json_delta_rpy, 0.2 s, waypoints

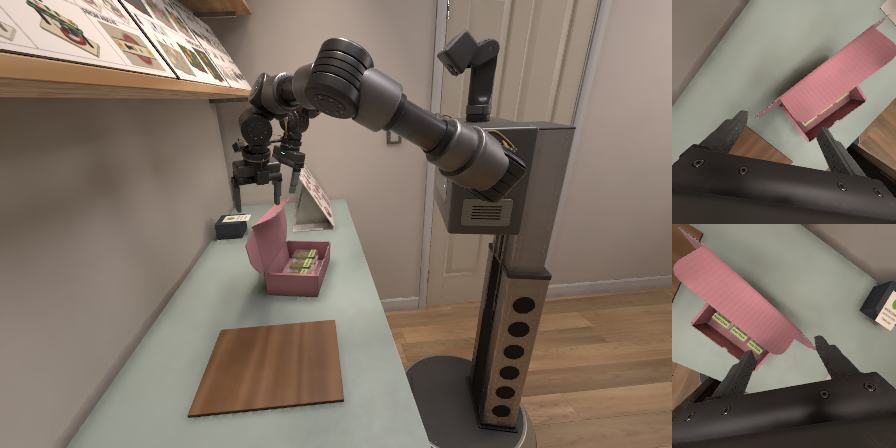R 637 3 293, 25 9 -96, 82 -55 16, 83. L 637 212 298, 18 -16 -97, -74 -67 -2, 97. Base. Camera 278 968 552, 18 -91 -37, -98 -17 -5

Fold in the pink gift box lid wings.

{"right": {"position": {"x": 15.6, "y": -12.4, "z": -1.1}, "rotation": {"roll": 4.0, "pitch": 3.6, "yaw": -2.4}, "grip": 0.95}, "left": {"position": {"x": 17.1, "y": -4.5, "z": -6.2}, "rotation": {"roll": 0.0, "pitch": -0.1, "yaw": 0.0}, "grip": 0.94}, "base": {"forward": -0.1, "left": 0.0, "turn_left": 0.0}}
